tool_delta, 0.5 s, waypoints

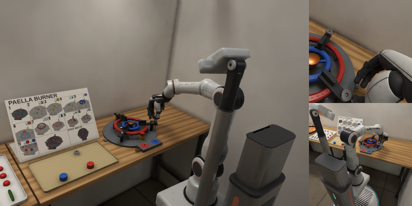R 77 671 1355, -1 100 0, -46 -1 89, 28, tips 21 42 176, 34 91 178, 9 92 178, -14 57 94, -30 56 85. Base. Camera 760, 5 39 92, 99 -12 0

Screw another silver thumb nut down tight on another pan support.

R518476500498500473502t500499500i500499500l500500500 B500500500
